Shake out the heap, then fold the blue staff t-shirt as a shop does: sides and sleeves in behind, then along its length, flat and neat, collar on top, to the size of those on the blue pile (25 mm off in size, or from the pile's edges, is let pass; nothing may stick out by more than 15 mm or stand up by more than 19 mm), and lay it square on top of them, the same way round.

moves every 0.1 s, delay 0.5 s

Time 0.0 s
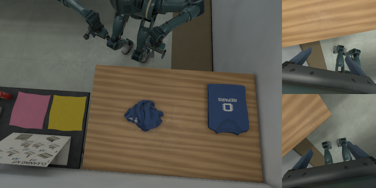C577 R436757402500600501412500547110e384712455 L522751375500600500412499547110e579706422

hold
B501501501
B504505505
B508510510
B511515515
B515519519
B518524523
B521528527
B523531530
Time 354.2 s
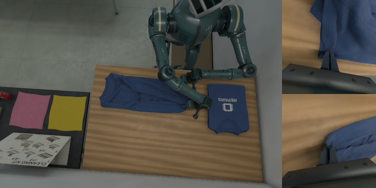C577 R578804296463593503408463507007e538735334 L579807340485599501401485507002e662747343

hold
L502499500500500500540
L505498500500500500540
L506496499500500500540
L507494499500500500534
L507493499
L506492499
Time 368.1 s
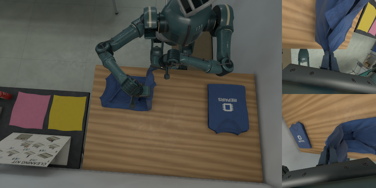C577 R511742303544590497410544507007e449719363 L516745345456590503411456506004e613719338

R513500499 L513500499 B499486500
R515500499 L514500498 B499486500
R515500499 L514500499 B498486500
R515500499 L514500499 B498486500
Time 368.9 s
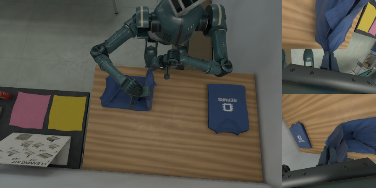C577 R511742302544590497410544507007e443719358 L517745345456590503411456506004e612721337

R517499500e509493493 L516500499 B498484499
R517499499 L516500498 B499484500
R517501499 L517501499 B499484500
R517499499 L517499499 B498484500
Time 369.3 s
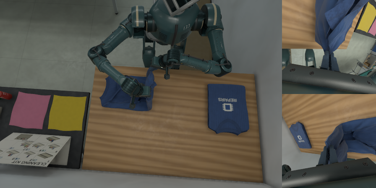C577 R511742303544590497410544507007e439719355 L517745345456590503411455506004e612722338

R517500499 L517500499 B498483500
R517500499 L517500499 B498483500
R517500498 L517500498 B498483499
R517500499 L517500499 B498483499
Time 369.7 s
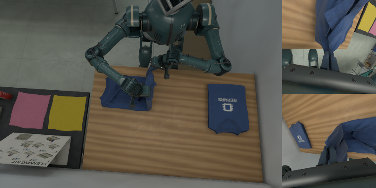C577 R511742303544590497410544507007e436717353 L516746345456590503410456507004e611722339

R518499499 L518500500 B499483500
R518500499 L518500499 B499483500
R518500499 L518500498 B498482500
R517500499 L517500498500499500500 B498482500
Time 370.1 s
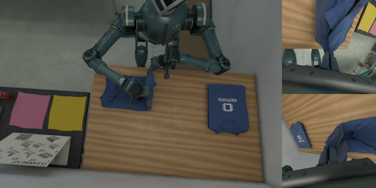C577 R511742303544590497410544507007e434717350 L517745345456590503410456507004e611723341

R517500499 L517500499 B498483500
R518500498 L518501499 B498483499
R519500498 L518501499 B498482499
R518500499 L517500499 B499482500
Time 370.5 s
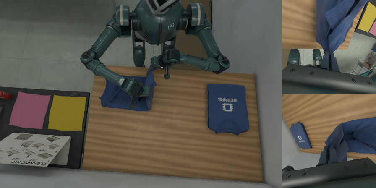C577 R512742302544590497410544507007e431716348 L517745345456590504410456507004e611725344

R517500499 L517499498 B499483500
R518500499500499500500 L518500498 B498483500
R518499499 L518500499 B498483500
R517499499 L517500500 B498483500
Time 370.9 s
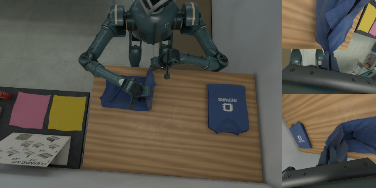C577 R511742303544590497410544507007e429715346 L517745345456590503410456506004e610726348

R517500499 L518500499 B498482499
R517500499 L518501498 B498482499
R517499499 L517500499 B499483500
R518500499 L517500499 B499484500
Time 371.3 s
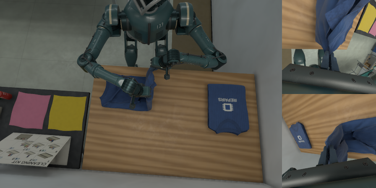C577 R511742302544590497410544507007e428715344 L517745345456590503410456506004e609727352

R518500499 L517500498 B498484500
R516500499 L516500499 B498484500
R516499499 L516500500 B498483500
R516500498 L516500499e512498512 B498484500
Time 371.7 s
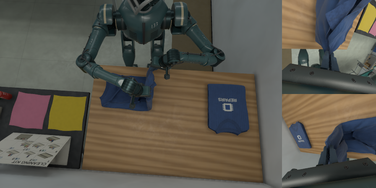C577 R511742303544590497410544506007e426714343 L517746345456590503410456506004e608729357

R516500499 L516500498 B499484500
R516500500 L516500499499500500500 B499485499
R515500499 L515500499 B498485499
R515500499 L515500499 B498485500
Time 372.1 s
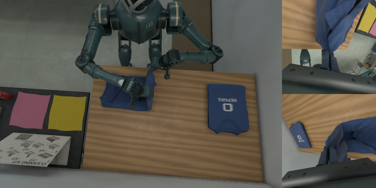C577 R511742303544590497410544506007e426713342 L517745345456590504411456506004e606730362

R516500499 L515500499 B499485500
R514500498 L514500499 B499486500
R514500498 L514500499 B499486500
R514500500 L514500499 B498486500
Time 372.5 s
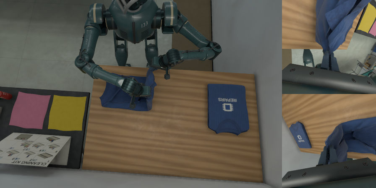C577 R511741303544590497410544506007e426712342 L517745345456590503411456506004e604729368

R513500500 L514500499 B498487500
R513500499 L513500499 B499487499
R514499499 L513500499 B499488499
R512500499 L512500499 B499488500
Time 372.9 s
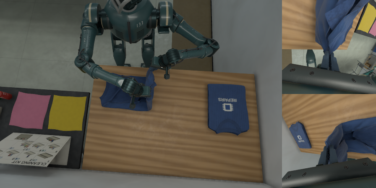C577 R511742302544590497410544507007e426712342 L517745345456590503411456507004e602730373

R511500500 L512500499500500499500 B499488500
R511500500 L511500499 B499489500
R511500499 L510500499 B499489500
R511500499 L511500500 B499490500
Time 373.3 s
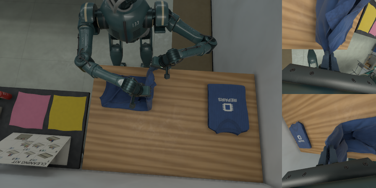C577 R511742303544590497410544507007e426711343 L517745345456590503411456507004e599730378

R510499499 L510500500 B499490500
R509500499 L509500499 B499491500
R509500500 L509500499 B499491500
R509500499 L509500499 B499492500
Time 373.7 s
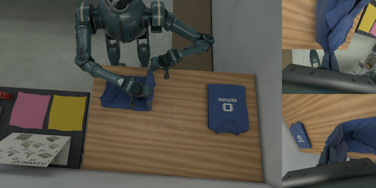C577 R511742303544590497410544507007e426711344 L517745345456590503410456507004e596730382

R509500500 L508500500 B499492500
R508500500 L507500500 B499492500
R507500500 L507500499 B499493499
R506499499 L507500499 B499494499
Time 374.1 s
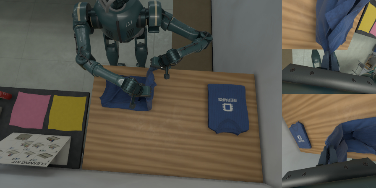C577 R511742303544590497410544507007e428710346 L517745345456590503410456507004e593730385

R506500499 L506500500 B500494500
R505500500 L505500500 B500494501
R504500500 L505500499 B500495500
R505500500 L504500500 B499496500
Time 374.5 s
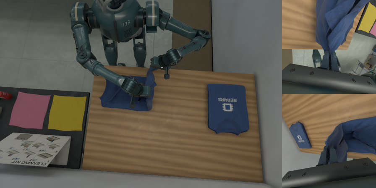C577 R512742303544590497410544507007e429710347 L517745345456590503410456507004e591730388

R505500500 L504500500 B499496500
R503499500 L503500500 B500497500
R502499500 L502500500 B500498500
R502500499 L502500500 B500498500
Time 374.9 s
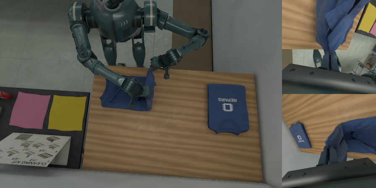C577 R511742303544590497410544507007e429710349 L516745345456590503410456507004e589730390

R502500500 L502500500
R501500500 B500499500
L501500500
L501500500
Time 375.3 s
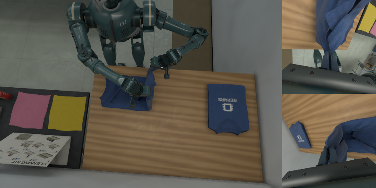C577 R511741303544590496410544507007e430710350 L516745345456590503410456507004e588730391

hold
hold
hold
hold
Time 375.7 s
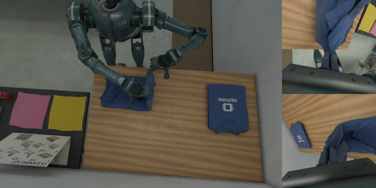C577 R511742303544590496410544507007e430710350 L516745345456590503410456507004e588730392

hold
R495501500 L495501501500500498500
R488502500500500499500 L489502502500500495500
R480505500 L481505502499500493500
R476507500500500499500 L477507503499500491500
R475508501 L476508503499500490500
R475509501500500498500 L476508503500500489500
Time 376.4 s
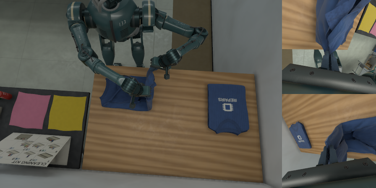C577 R511742303544590496410544507007e430710350 L517746345456590503410456507004e588730392

R475510501 L477509503500499489500
R475510501500499499500 L477510503499500490500
R477511502500499499500 L478511503499500490500e479490475
R478513501 L479512502499500490500e479485478
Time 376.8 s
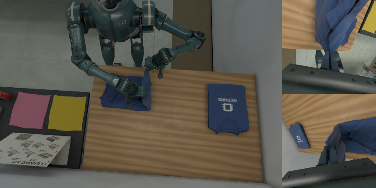C577 R504744303545589496411545507007e419712346 L510748346466594502406466507004e584730384

R478514501501500499500 L479513502500500491500e477484479
R479515501 L479514502500500491500e477485480
R479516501500500499500 L480515502499500491500e473488480
R479518502500500499500 L481516502499500491500e471489481
